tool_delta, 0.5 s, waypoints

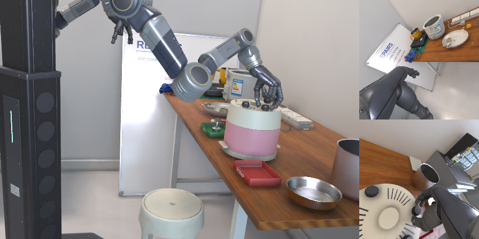R 323 249 1138, 0 100 1, 90 0 -45, 32, tips 15 23 124, 24 70 126, 6 71 125, -10 40 66, -21 39 59. L -264 112 1634, 0 100 0, -55 0 -83, 96, tips 15 12 123, 23 -106 124, 6 -106 125, -10 -40 66, -21 -39 60. Base. Camera 460, 2 28 96, 100 -9 0

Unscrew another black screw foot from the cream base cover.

R499499503500498523499t500500500i500501500m500500500r500500499l500500500 L500501500500500500500t500500500i500500500m500500500r500500500l500500500 B500500500
